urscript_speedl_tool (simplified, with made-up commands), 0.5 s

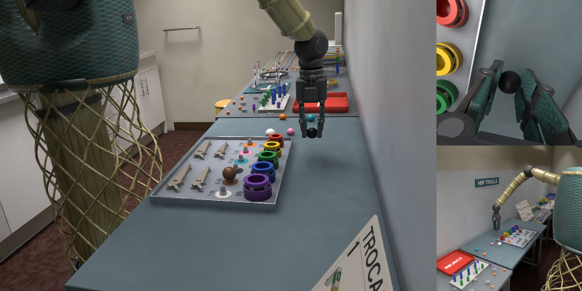R 235 342 969, 1 100 0, 96 -1 -27, 28. Base. Camera 431, -3 35 93, 100 9 0

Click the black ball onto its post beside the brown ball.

speedl(in_tool([-0.116, -0.189, -0.005, 0.00, 0.00, 0.00]), a=5)
rq_move(255)
set_base([0.000, 0.000, 0.000])
